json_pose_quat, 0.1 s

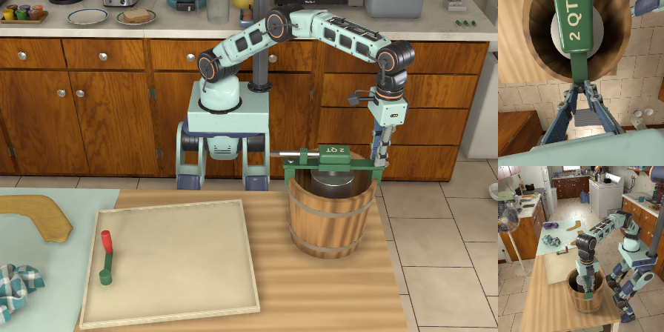R 487 444 279, 0 0 -100, -98 -18 0, 18. Base. Camera 1650 133 1117, -80 -2 -60, -2 100 0
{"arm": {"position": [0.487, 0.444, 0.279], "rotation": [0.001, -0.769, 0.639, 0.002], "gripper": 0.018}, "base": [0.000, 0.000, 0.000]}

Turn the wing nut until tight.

{"arm": {"position": [0.486, 0.444, 0.279], "rotation": [0.001, -0.764, 0.645, 0.002], "gripper": 0.040}}
